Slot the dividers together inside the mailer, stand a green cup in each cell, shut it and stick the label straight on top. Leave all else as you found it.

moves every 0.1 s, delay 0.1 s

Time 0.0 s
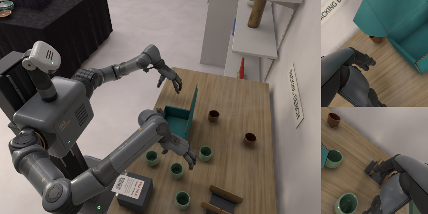C546 R516692366500600500595500467096t517487622i529606624m506607625r482607621e429661313 L510706483500600500406500533096t517513622i529394623m506393625r482393621e428713528

hold
R500498500 L500498500
R500493500e500493500 L500493500e500493500
R500486500e500486500 L500487500e499486500
R499481500e500481500 L499481500e499481500
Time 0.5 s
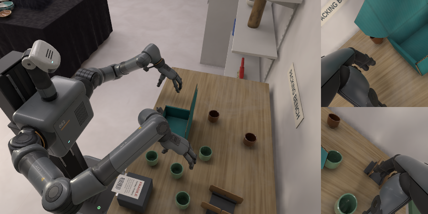C546 R516690366500600500595500467096t517487622i529606624m506607625r482607621e429660313 L510704483500600500405500533096t517513622i529394623m506393625r482393621e428712528

R499477500e500479500 L499477500e501479500
R500473500e500476501 L500473500e503477500
R500475500e500477501 L500475500e503477500
R500479500e500479500 L500479500e500479500
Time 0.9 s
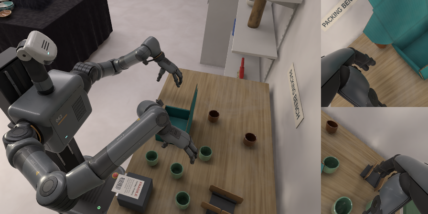C546 R516680366500600500595500467096t517487622i529606624m506607625r482607621e429651314 L510693483500600500406500533096t517513622i529394623m506393625r482393621e428703528

R500479500e500480500 L500479500e500479500
R500479500e500479500 L500479500e500479500
R500479500e500479500 L500479500e500479500
R500480500e500479500 L500480500e499479500
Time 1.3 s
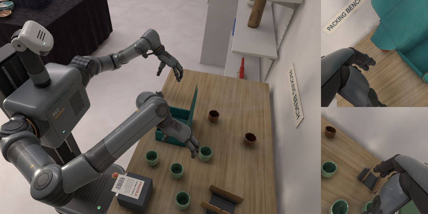C546 R516670366500600500595500467096t517487622i529606624m506607625r482607621e430642314 L510684483500600500406500533096t517513622i529394623m506393625r482393621e429693529

R499479500e500479500 L500479500e500479500
R499480500e500480499 L500480500e499480500
R500479499e500479500 L500479500e499479500
R500479500e500478500 L499479500e500478500
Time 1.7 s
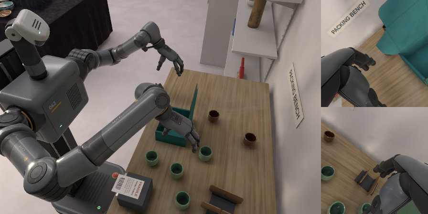C546 R516661366500600500595500467096t517487622i529606624m506607625r482607621e430632314 L510675483500600500405500533096t517513622i529394623m506393625r482393621e429684529

R500480500e500479500 L499480500e499480500
R500484500e500482499 L500484500e497482500
R500491500e500488499 L500491500e497487500
hold
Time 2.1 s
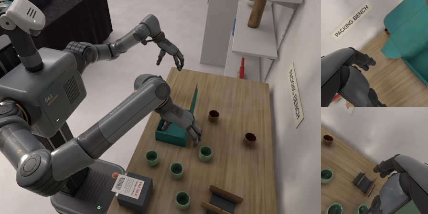C546 R516654366500600500595500467096t517487622i529606624m506607625r482607621e429624313 L510667483500600500405500533096t517513622i529394623m506393625r482393621e428675529

hold
hold
hold
hold
hold
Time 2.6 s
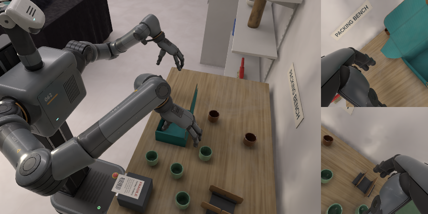C546 R516654366500600500595500467096t517487622i529606624m506607625r482607621e429623313 L510667483500600500406500533096t517513622i529394623m506393625r482393621e427674529

R499501501502500500500
R498505503506501501500
R496510506510501502500
R494514509514502502500e494509492 L500499499
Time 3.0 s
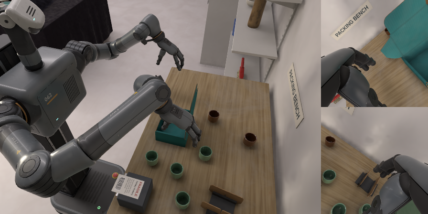C546 R516655367499600506594503467096t517487622i529606623m506607625r482607621e429624313 L510667484500600500406500533096t517513622i529394623m506393625r482393621e427674529

R493516512519504503500e493511491
R490517514524505504500e491516489
R489516516529508505500e487521486
R487513516533510507500e483523485
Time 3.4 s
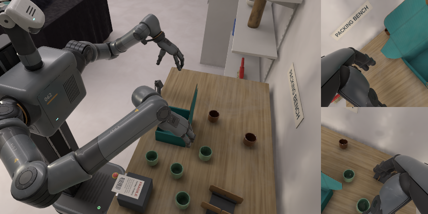C546 R511663375495591542591521464096t517487622i529606623m506607625r482607621e424631307 L510667483500600500405500533096t517513622i529394623m506393625r482393621e427674529

R487509515537513508500e479524483
R487505513541517511500e476526483
R489499508544520514500e472526483
R493492501547524516500e471525485
